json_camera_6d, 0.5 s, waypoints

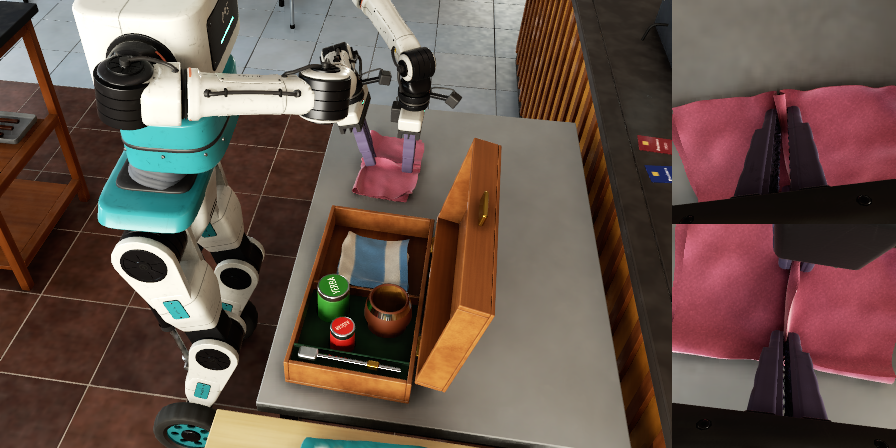R 79 -150 1536, 29 73 62, -20 68 -71, 3. L 165 -136 1526, 0 72 69, -20 68 -70, 9. Base. Camera 973, 0 -72 -69
{"right": {"position": [0.079, -0.150, 1.536], "rotation": [0.936, -0.081, -0.343, -0.200, 0.678, -0.707], "gripper": 0.003}, "left": {"position": [0.165, -0.136, 1.526], "rotation": [0.980, 0.137, -0.147, -0.201, 0.681, -0.704], "gripper": 0.009}, "base": [0.000, 0.000, 0.000]}

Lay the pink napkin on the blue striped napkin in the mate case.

{"right": {"position": [0.078, -0.164, 1.521], "rotation": [0.942, -0.086, -0.325, -0.183, 0.680, -0.710], "gripper": 0.006}, "left": {"position": [0.165, -0.153, 1.511], "rotation": [0.983, 0.129, -0.131, -0.183, 0.680, -0.710], "gripper": 0.004}, "base": [0.000, 0.000, 0.000]}
